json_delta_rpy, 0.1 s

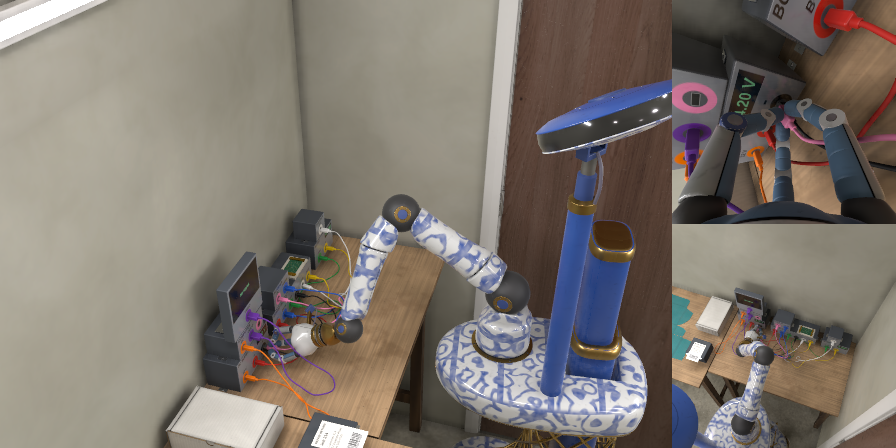R 668 98 878, 87 -11 -48, -46 13 -88, 9, tips 0 -9 144, 14 1 146, -13 6 147. Base. Camera 140 1453 2189, 20 -82 -54, -98 -21 -4

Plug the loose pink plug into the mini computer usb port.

{"arm": {"position": {"x": 0.3, "y": -0.1, "z": -1.3}, "rotation": {"roll": -0.5, "pitch": 0.0, "yaw": 0.3}, "grip": 0.08, "thumb": {"thumb_x": 0.0, "thumb_y": -1.0, "thumb_z": 0.4}}}
